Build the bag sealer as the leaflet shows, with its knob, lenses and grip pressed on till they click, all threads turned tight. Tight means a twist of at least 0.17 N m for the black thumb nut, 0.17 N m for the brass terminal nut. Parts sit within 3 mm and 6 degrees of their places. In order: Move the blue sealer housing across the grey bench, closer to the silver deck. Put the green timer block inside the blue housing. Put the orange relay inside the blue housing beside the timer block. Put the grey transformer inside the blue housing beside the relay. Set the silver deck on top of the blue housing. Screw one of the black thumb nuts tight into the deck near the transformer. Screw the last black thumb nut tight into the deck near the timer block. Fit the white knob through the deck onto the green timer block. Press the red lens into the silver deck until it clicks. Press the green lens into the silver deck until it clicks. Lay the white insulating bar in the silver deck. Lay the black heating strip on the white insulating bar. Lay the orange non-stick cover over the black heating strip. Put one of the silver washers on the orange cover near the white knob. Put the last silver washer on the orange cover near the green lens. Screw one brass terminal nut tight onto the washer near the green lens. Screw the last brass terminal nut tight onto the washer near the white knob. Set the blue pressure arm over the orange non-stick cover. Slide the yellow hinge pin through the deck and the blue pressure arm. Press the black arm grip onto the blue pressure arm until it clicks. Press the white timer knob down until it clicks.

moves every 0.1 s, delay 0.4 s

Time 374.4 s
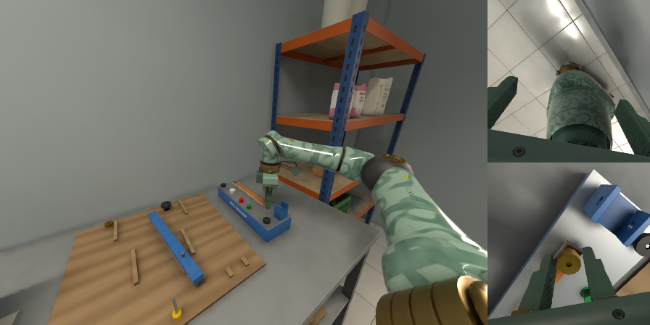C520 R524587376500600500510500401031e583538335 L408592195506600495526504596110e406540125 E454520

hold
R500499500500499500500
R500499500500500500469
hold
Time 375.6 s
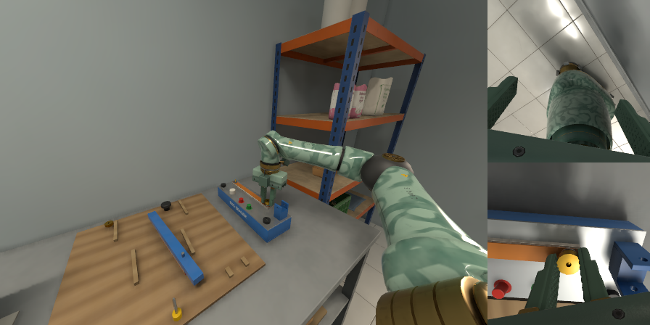C520 R524587376500600500575500434022e583538335 L408592195506600495526504597110e406540125 E454520

R500500500500556501500
R500500500499556501500
R500500500499556501500e501500500
R500500500500555501500
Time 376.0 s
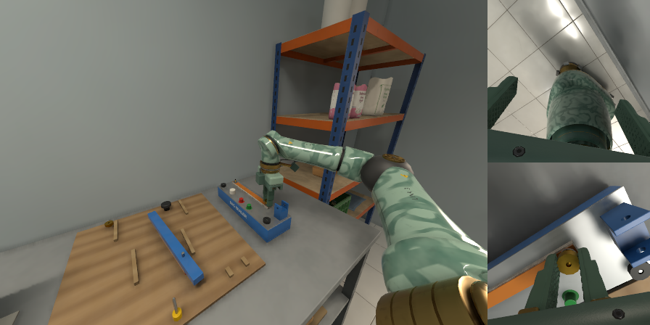C520 R524587376500600500506500400022e583539335 L408592195506600495526503596110e406540125 E454520

R500500500500555501500
R500500500499556501500
R500500500499556501500
R500500500499556501500
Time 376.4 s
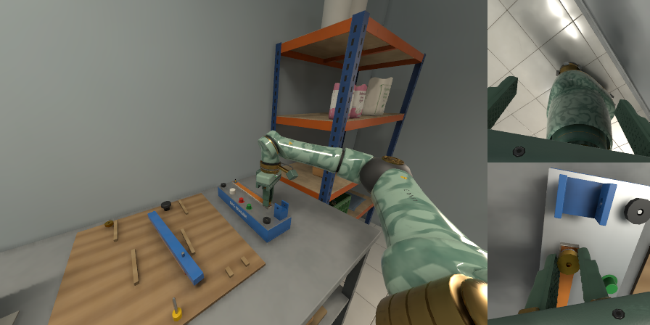C520 R524587376500600500429500429022e583539335 L408592195506600495526503596110e406540125 E454520

R500500500500556501500
R500500500500555501500e501499500
R500500499499555501500
R500500499499556501500
